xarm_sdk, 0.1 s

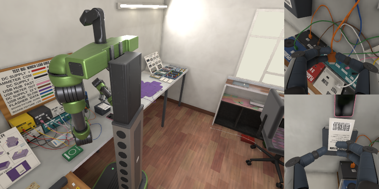R 318 -385 929, 0 0 -100, 11 99 0, 19, tips 0 -19 130, 12 18 130, -12 18 130. L 418 -116 925, 39 -45 -80, -7 85 -52, 11, tips 0 17 127, 12 -9 129, -12 -14 130. Base. Camera -447 716 1757, 28 -82 -50, -94 -33 2
right.set_servo_cartesian([317.6, -385.3, 928.5, 179.9, -0.1, 173.7])
right.set_gripper_position(130)
right.move_thumb(0.0, -18.6, 129.5)
right.move_index(11.5, 17.5, 130.2)
right.move_middle(-11.5, 17.9, 130.2)
left.set_servo_cartesian([417.6, -115.6, 925.1, -147.3, 17.6, -164.3])
left.set_gripper_position(77)
left.move_thumb(0.0, 16.8, 127.2)
left.move_index(11.5, -9.2, 129.3)
left.move_middle(-11.5, -14.2, 130.3)
base.move(0.0, 0.0, 0.0)

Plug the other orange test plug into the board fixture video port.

right.set_servo_cartesian([317.4, -385.2, 928.6, 179.9, -0.1, 173.7])
right.set_gripper_position(132)
right.move_thumb(0.0, -18.6, 129.6)
right.move_index(11.5, 17.4, 130.3)
right.move_middle(-11.5, 17.8, 130.3)
left.set_servo_cartesian([442.9, -126.1, 926.0, -158.0, 19.8, -180.3])
left.set_gripper_position(0)
left.move_thumb(0.0, 11.4, 124.9)
left.move_index(11.5, -6.1, 127.7)
left.move_middle(-11.5, -8.1, 127.2)
base.move(0.1, 0.0, 0.0)
